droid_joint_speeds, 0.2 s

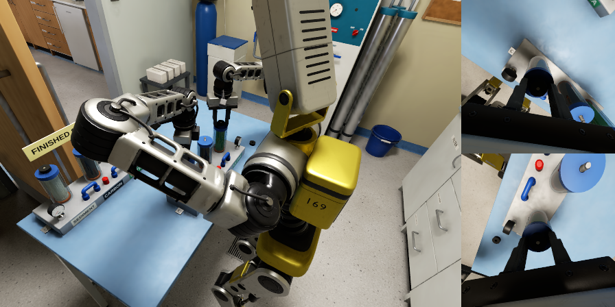R joints 93 57 -80 123 -82 99 -66, 357 -207 185, 0 0 -100, 73 69 0, 38. L joints 121 20 -110 112 -65 72 111, 353 33 185, 0 0 -100, 47 -88 0, 38. Torso joints 439. Base. Camera -17 498 717, 31 -69 -66, -88 -47 8

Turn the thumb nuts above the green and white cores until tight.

[-0.03, 0.00, 0.00, 0.00, -0.02, 0.00, -2.06, 0.66, 0.25, -0.11, -0.29, 0.00, 0.21, -0.26, 1.89, 0.66, 0.008, 0.000, 0.000, 0.00]
